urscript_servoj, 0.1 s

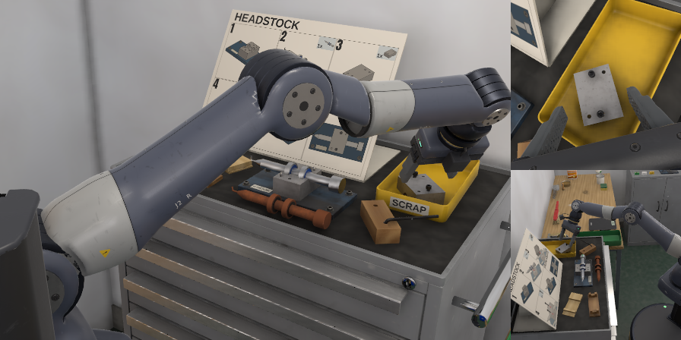R joints 72 68 25 35 79 -81, 390 -623 63, 58 3 -82, 7 -100 1, 79. Torso joints 531. Base. Camera -567 -170 526, 90 -13 -42, -14 -99 2
servoj([1.2618, 1.1835, 0.4323, 0.6055, 1.3875, -1.4081])
rq_move(72)
set_torso([0.531])
set_base([0.000, 0.000, 0.0000])

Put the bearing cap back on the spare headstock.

servoj([1.2569, 1.1897, 0.4315, 0.6048, 1.3797, -1.4058])
set_base([0.000, 0.000, 0.0001])
